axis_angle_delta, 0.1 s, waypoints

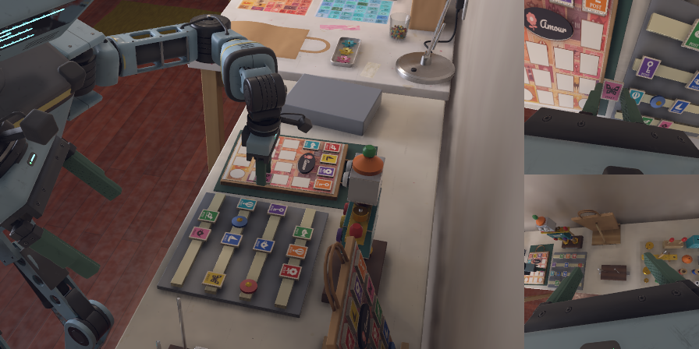R 610 -209 452, 54 36 -76, 50 -87 -5, 110. L 460 381 66, -2 0 -100, 30 -95 -1, 33. Base. Camera 1055 -569 951, -42 66 -62, 85 53 -1

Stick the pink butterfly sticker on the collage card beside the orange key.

right position: 0.0 -0.1 0.0; rotation: 0.02 0.62 -0.78 0.3
left position: 3.4 4.0 -0.1; rotation: 0.34 -0.38 -0.86 0.7; gripper: 2.7
base: 0.0 0.0 0.0
